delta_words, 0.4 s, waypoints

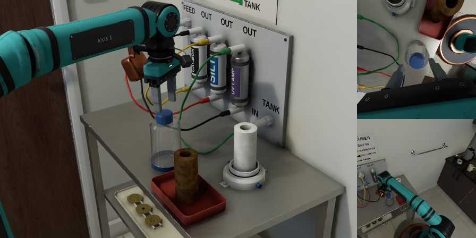R -58 523 1113, 1 100 -1, -48 0 -88, 64. Camera 719, -2 46 89, 100 4 0

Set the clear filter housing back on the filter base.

R left 4 down 42 tipaway 0
